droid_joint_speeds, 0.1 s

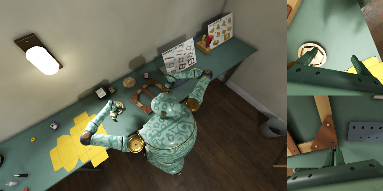R joints 120 71 -116 123 -120 94 10, 428 -328 853, 0 -1 -100, 24 -97 1, 8. L joints 127 56 -117 121 -109 92 -104, 450 253 898, -1 -1 -100, -68 73 0, 108. Torso joints 221. Base. Camera -109 214 1999, 47 -21 -86, -54 -84 -9

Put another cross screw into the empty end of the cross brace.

[-0.36, -0.65, 0.16, 0.16, -0.03, -0.23, 0.93, 1.00, -0.15, -0.04, -0.04, -0.04, -0.05, -0.12, 0.05, 0.02, 0.046, 0.000, 0.000, 0.00]
